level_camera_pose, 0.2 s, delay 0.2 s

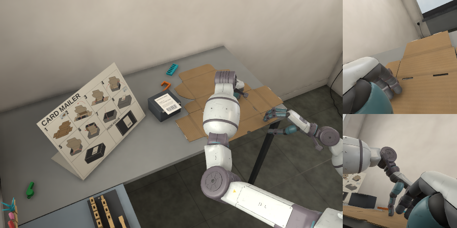R 454 1063 876, -84 51 17, -37 -78 50, 42, tips 21 27 153, 30 89 155, 6 89 154. L 305 1058 1021, -1 100 1, -52 0 -85, 76, tips 21 -10 154, 30 -106 155, 6 -106 154. Base. Camera 1081, 0 75 66, 100 0 0
R614766469416551517463422550042t500500500i500500500m500500500 L576765505499600501448500415076t500500500i500500500m500500500 B500500500

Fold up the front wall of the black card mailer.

R611765475418551524469424556043t499500500i500500499 L576768505500600501448501414074t506497501m500498500
